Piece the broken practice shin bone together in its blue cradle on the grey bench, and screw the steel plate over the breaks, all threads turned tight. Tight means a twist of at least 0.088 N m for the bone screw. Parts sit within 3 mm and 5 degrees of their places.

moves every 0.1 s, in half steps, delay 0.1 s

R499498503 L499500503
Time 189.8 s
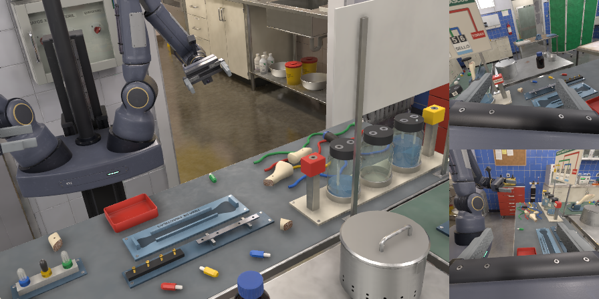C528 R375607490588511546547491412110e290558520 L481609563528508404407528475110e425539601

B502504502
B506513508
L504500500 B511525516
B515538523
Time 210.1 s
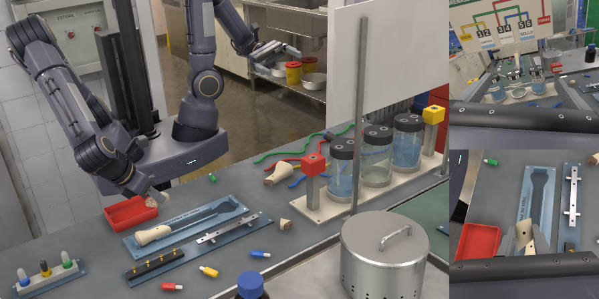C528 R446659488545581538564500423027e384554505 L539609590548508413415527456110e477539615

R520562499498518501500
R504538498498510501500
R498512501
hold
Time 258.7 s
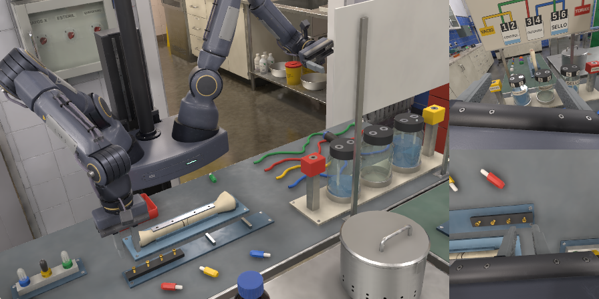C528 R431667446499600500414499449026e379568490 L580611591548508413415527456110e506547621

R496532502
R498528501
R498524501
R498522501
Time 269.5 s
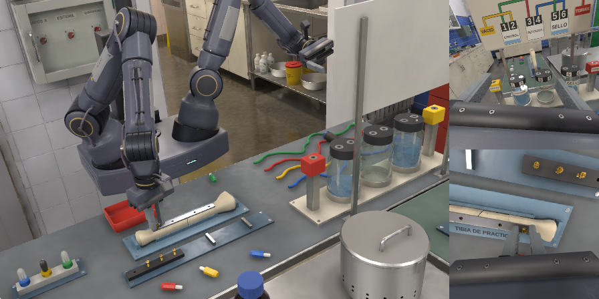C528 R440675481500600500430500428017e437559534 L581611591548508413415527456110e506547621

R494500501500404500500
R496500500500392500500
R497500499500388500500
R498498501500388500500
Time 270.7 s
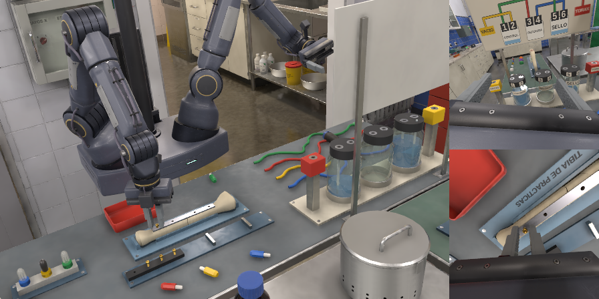C528 R440675481500600500600500505017e412552516 L580611591548508413415527456110e506547621

R497498499500390500500
R498498501499388498500
R498498501499392498500
R496500502500392500500
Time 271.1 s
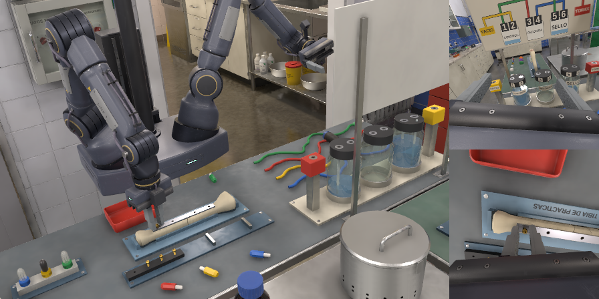C528 R440675481501600500564499577017e405553510 L580611591548508413415527456110e506547621

R498500501500388500500
R498500501500390500500
R498498501500390500500
R496498502499390498500
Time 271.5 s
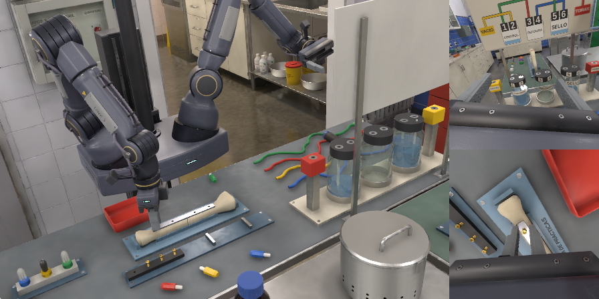C528 R440675481500600501495500600017e398555505 L581611591548508413415527456110e506547621

R498500501499390498500
R498500501500386500500
R498500501500388500500
R498498501499390498500
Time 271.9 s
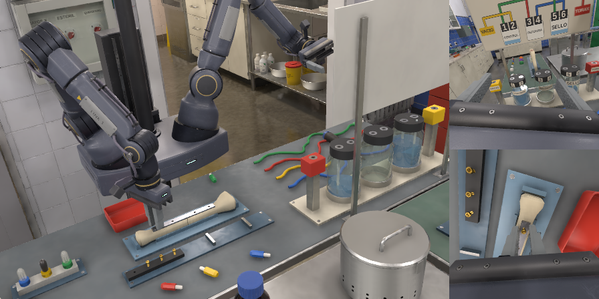C528 R440675481500600501416500554017e392557500 L580611591548508413415527456110e506547621

R496498502499392498500
R498500501500388500500
R498500501500390500500
R498498501499388498500
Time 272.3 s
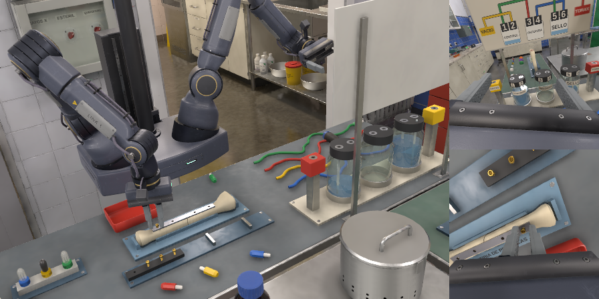C528 R440675481500600500401500486017e387561496 L580611591548508413415527456110e506547621

R498498501499406498500
R498500501500448500500
hold
hold
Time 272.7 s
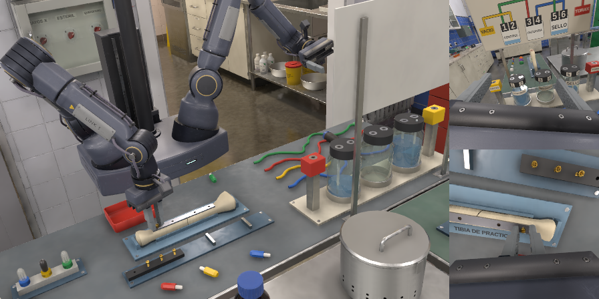C528 R440675481500600500430500429017e383564493 L580611591548508413415527456110e506547621

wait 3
R498498501
hold
hold
R498498501500500500483
R499498503
R501498502
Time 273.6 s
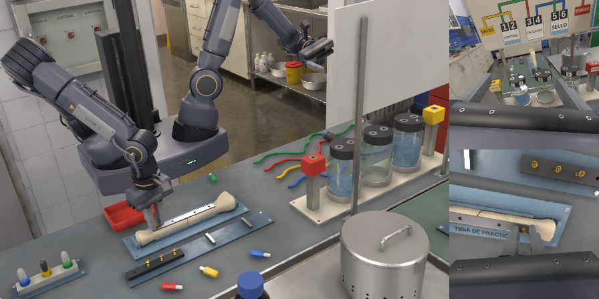C528 R440675481500600500430500429017e383564493 L580611591548508413415527456110e506547621

hold
R498498501500502500500
R498498501500536500500
R498498501498582501500
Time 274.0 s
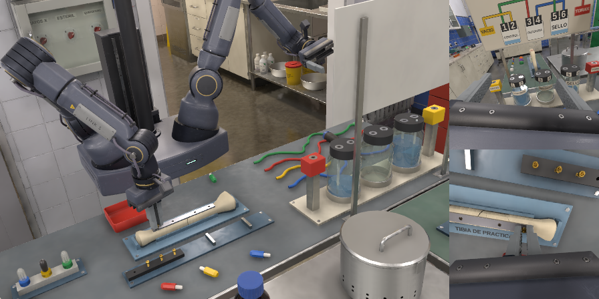C528 R440675481500600501429500429008e383564493 L580611591548508413415527456110e506547621

R498498501498608501500
R498498501500612500500
R498500501499610498500
R498500501498610501500
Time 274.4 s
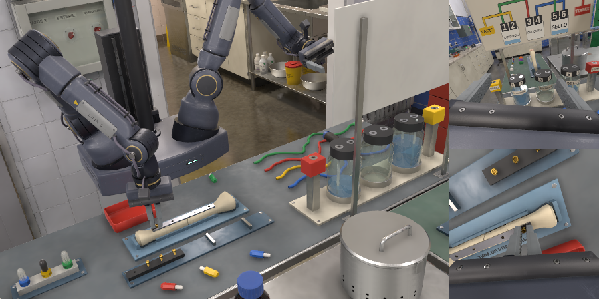C528 R440675481500600500400500492008e388560497 L580611591548508413415527456110e506547621

R496498502500610500500e529482524
R497498499500612500500
R497498499500610500500
R498500501500612500500
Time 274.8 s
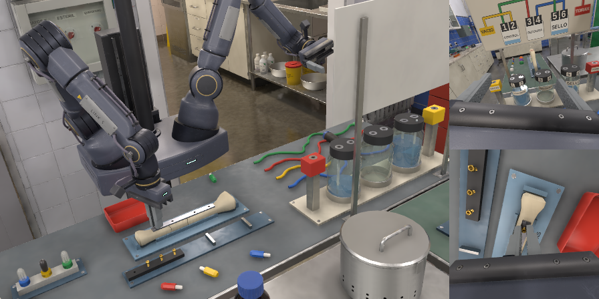C528 R440675481500600500421500561008e393557501 L581611591548508413415527456110e506547621

R498500501500610500500
R498498501500610500500
R498498501500610500500
R496498502500610500500
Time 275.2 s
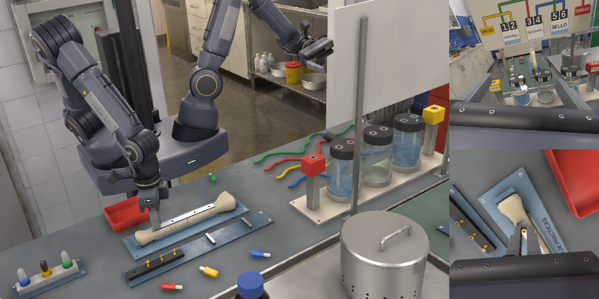C528 R440675481500600500503500600008e399554506 L580611591548508413415527456110e506547621

R496500502500612500500
R496500502500610500500
R498498501500610500500
R498498501500612500500
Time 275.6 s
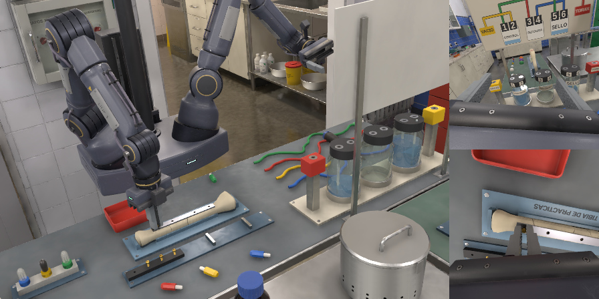C528 R440675481500600500576501565008e406553511 L581611591548508413415527456110e506547621

R496500500499612498500
R496500500499610498500
R496500502502610499500
R498500501502612499500
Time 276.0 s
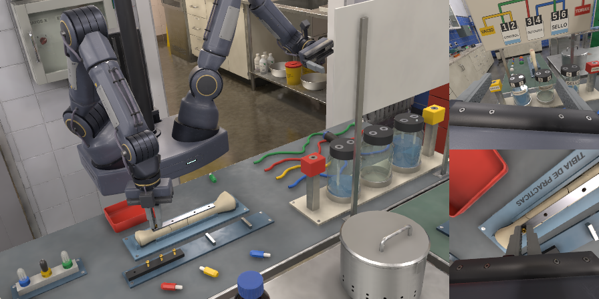C528 R440675481500600499599500487008e413552516 L581611591548508413415527456110e506547621

R498500501500612500500
R496500502500610500500
R496500502500612500500
R496500502500610500500
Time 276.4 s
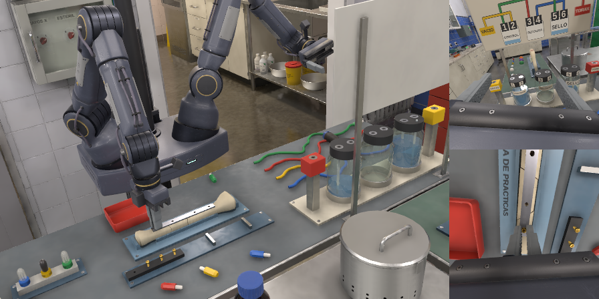C528 R440675481500600500556500417008e421553522 L581611591548508413415527456110e506547621

R498500501500612500500
R498500501500612500500
R498500501500612500500
R496500500498608501500
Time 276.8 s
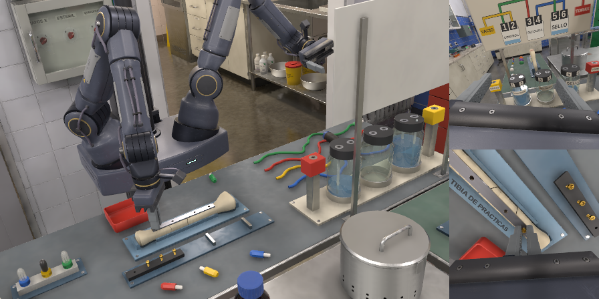C528 R440675481500600500477500403008e430555528 L581611591548508413415527456110e506547621

R496498500498572501500
R497498499500528500500
hold
R498500501500500500500
